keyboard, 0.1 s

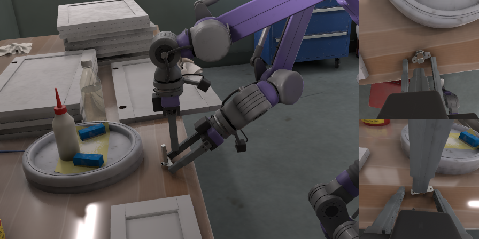R -57 539 901, -82 57 -4, -5 0 100, 58. L -50 493 900, 0 100 0, -5 0 100, 0. Camera 1276, -3 43 90, 100 8 0

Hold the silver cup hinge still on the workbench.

R> d1 w2 q2 L> a2
